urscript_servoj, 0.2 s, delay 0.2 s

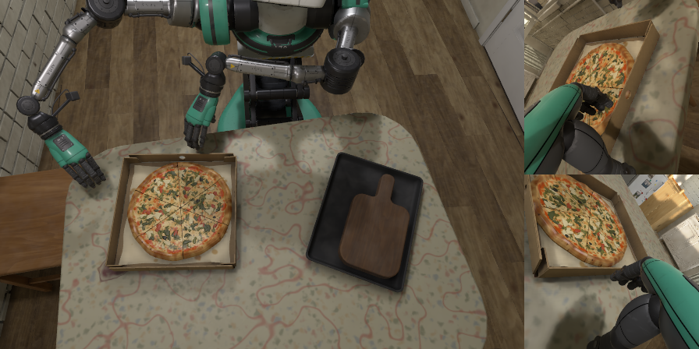R joints -5 114 -6 60 -6 65 85, 546 -588 816, 16 2 -99, 70 71 13, 89, tips 15 -4 125, 21 100 126, 4 102 125, -13 102 122, -28 100 105. L joints 116 -12 -87 89 59 -79 63, 441 -264 823, 7 6 -100, -77 64 -2, 87, tips 15 3 124, 21 -97 125, 4 -101 125, -13 -102 122, -28 -96 107. Torso joints 85. Camera 1021 -135 1725, -42 4 -90, 7 100 1
servoj([-0.0896, 1.9950, -0.1066, 1.0405, -0.1057, 1.1336, 1.4772]) # right
rq_move(17) # right
set_thumb([0.015, -0.004, 0.125]) # right
set_index([0.021, 0.100, 0.126]) # right
set_middle([0.004, 0.102, 0.125]) # right
set_ring([-0.013, 0.102, 0.122]) # right
set_little([-0.028, 0.100, 0.105]) # right
servoj([2.0243, -0.2133, -1.5130, 1.5471, 1.0238, -1.3749, 1.0961]) # left
rq_move(23) # left
set_thumb([0.015, 0.003, 0.124]) # left
set_index([0.021, -0.097, 0.125]) # left
set_middle([0.004, -0.101, 0.125]) # left
set_ring([-0.013, -0.102, 0.122]) # left
set_little([-0.028, -0.096, 0.107]) # left
set_torso([0.085])

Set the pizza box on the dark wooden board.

servoj([0.1403, 1.9161, -0.1727, 1.1969, -0.1777, 1.0436, 1.2688]) # right
rq_move(104) # right
set_thumb([0.015, 0.014, 0.125]) # right
set_index([0.021, 0.083, 0.125]) # right
set_middle([0.004, 0.081, 0.125]) # right
set_ring([-0.013, 0.082, 0.122]) # right
set_little([-0.028, 0.087, 0.109]) # right
servoj([2.0254, -0.0618, -1.5283, 1.4893, 1.0537, -1.1345, 0.6482]) # left
rq_move(131) # left
set_thumb([0.015, -0.020, 0.124]) # left
set_index([0.021, -0.076, 0.125]) # left
set_middle([0.004, -0.081, 0.125]) # left
set_ring([-0.013, -0.083, 0.122]) # left
set_little([-0.028, -0.077, 0.109]) # left
